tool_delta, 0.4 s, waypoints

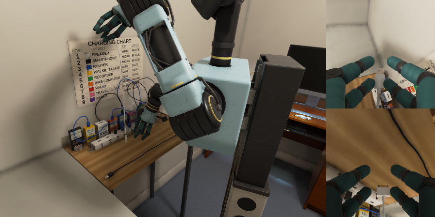R -88 504 798, -40 91 -8, 19 0 -98, 27, tips 19 -22 131, 19 22 131, -19 22 131, -19 -22 131. L -213 65 749, -73 62 -27, -49 -20 85, 16, tips 19 16 131, 19 -16 131, -19 -16 131, -19 12 130. Base. Camera 579, 2 42 91, 100 -5 0

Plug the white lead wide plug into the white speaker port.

R464506518502499504501i500500500m500500500r500500500 L500500500500500500499t500500500i500500500m497510496r501490496 B500500500
